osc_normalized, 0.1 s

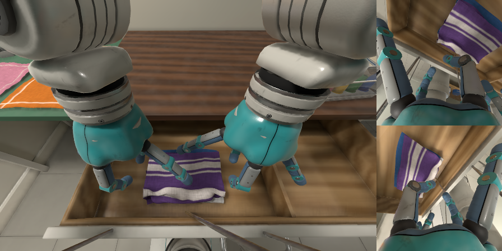R 208 -81 896, -22 7 -97, -94 26 23, 24, tips 0 -19 123, 97 0 108, 0 19 123, -96 0 109. L 210 93 894, -23 6 -97, 94 -26 -23, 24, tips 0 19 123, 96 0 108, 0 -19 123, -96 0 108. Base. Head -1 56. Camera 147 -1 1116, 56 -1 -83, -1 -100 0

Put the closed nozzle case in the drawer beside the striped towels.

[-0.004, 0.000, 0.047, 0.000, 0.000, 0.000, 0.62, 0.000, 0.000, 0.000, 0.000, 0.000, 0.000, 0.000, 0.000, 0.000, 0.000, 0.000, 0.000, -0.002, -0.002, 0.048, 0.000, 0.000, 0.000, 0.60, 0.000, 0.000, 0.000, 0.000, 0.000, 0.000, 0.000, 0.000, 0.000, 0.000, 0.000, 0.000, 0.000, 0.000, 0.000, 0.000, 0.000]
